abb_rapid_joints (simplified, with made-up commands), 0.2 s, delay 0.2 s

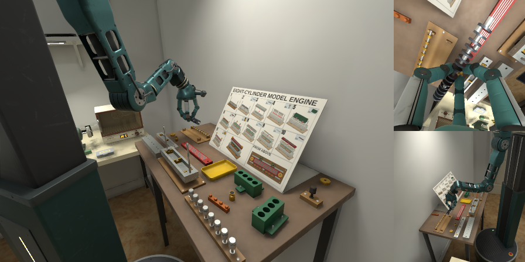R joints 0 10 102 -24 -79 -144, 486 -43 139, 1 1 -100, -79 62 -1, 15, tips 0 -18 153, 12 7 153, -14 8 151. Torso joints 821. Base. Camera -262 -415 395, 85 38 -37, 38 -92 -7
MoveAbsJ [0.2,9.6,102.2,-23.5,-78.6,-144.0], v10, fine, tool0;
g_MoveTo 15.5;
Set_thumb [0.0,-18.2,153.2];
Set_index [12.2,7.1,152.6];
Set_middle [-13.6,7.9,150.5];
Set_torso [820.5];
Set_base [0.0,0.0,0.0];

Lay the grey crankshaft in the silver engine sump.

MoveAbsJ [8.4,3.9,127.8,-18.4,-95.2,-157.8], v600, fine, tool0;
g_MoveTo 0.2;
Set_thumb [0.0,-4.8,147.2];
Set_index [2.0,-4.3,145.3];
Set_middle [-10.2,2.6,148.5];
